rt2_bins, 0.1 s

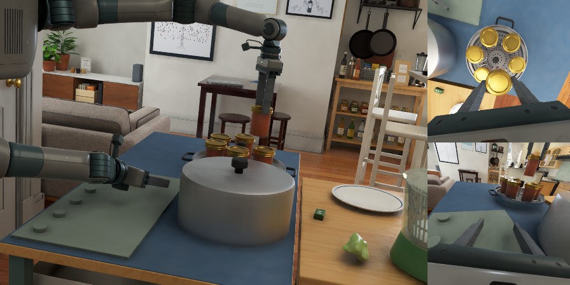R 510 250 42, -5 94 -34, 100 5 0, 86. L 647 631 245, -1 -2 -100, -71 71 -1, 73. Base. Camera 1390 -833 535, -51 82 -25, 83 55 10

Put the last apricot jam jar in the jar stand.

0 128 128 128 128 128 128 85 130 131 126 128 128 132 129 128 128 128
